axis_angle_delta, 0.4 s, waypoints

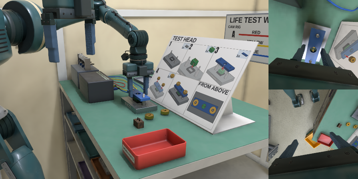R 415 42 1109, 0 0 -100, 0 100 0, 110. L 391 416 905, 0 0 -100, 62 78 0, 53. Base. Camera 776 -362 1178, -44 85 -29, 89 46 -1

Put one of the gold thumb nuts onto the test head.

left position: 0.0 0.0 1.6; rotation: 0.46 0.41 -0.79 0.7
base: 0.0 0.0 0.0
